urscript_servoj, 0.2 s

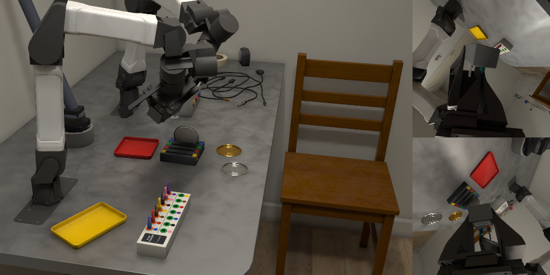R joints 21 4 97 76 48 -39, 277 -116 163, -20 65 -74, -82 30 49, 40. L joints 39 17 86 35 36 -12, 321 -80 196, -20 -88 -44, 89 2 -45, 2. Camera 594 -1229 656, -16 89 -43, 98 18 2
servoj([0.3640, 0.0668, 1.6879, 1.3257, 0.8304, -0.6755]) # right
rq_move(120) # right
servoj([0.6787, 0.3053, 1.4938, 0.6072, 0.6344, -0.2069]) # left
rq_move(248) # left

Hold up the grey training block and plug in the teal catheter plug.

servoj([0.3474, 0.1015, 1.6649, 1.3676, 0.7989, -0.8055]) # right
rq_move(154) # right
servoj([0.6613, 0.3548, 1.4391, 0.6685, 0.5474, -0.2885]) # left
rq_move(255) # left
